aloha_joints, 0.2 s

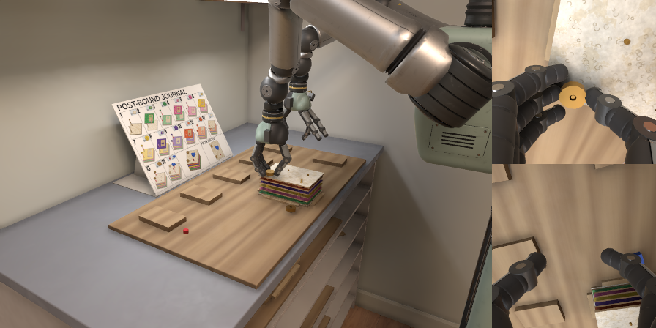R joints 120 34 -126 103 -66 19 -17, 537 -216 992, 0 0 -100, -99 13 0, 52, tips 0 -36 145, 23 103 129, 0 34 147, -23 103 129. L joints 123 5 -134 104 -44 23 -164, 501 38 953, 0 0 -100, -98 -18 0, 21, tips 0 19 145, 23 -15 145, 0 -19 147, -23 -15 146. Torso joints 749. Base. Camera 49 948 1373, 47 -80 -37, -86 -51 1
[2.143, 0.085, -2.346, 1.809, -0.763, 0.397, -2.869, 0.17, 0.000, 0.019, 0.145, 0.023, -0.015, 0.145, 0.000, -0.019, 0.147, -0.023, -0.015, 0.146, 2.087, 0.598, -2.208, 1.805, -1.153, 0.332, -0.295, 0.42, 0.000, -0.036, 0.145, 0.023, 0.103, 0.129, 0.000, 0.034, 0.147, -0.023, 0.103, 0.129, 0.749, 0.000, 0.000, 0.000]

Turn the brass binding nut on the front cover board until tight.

[2.143, 0.085, -2.348, 1.804, -0.763, 0.401, -2.874, 0.05, 0.000, 0.015, 0.144, 0.023, -0.015, 0.146, 0.000, -0.015, 0.146, -0.023, -0.015, 0.146, 2.087, 0.597, -2.208, 1.805, -1.153, 0.332, -0.294, 0.41, 0.000, -0.036, 0.145, 0.023, 0.103, 0.129, 0.000, 0.034, 0.147, -0.023, 0.103, 0.129, 0.749, 0.000, 0.000, 0.000]
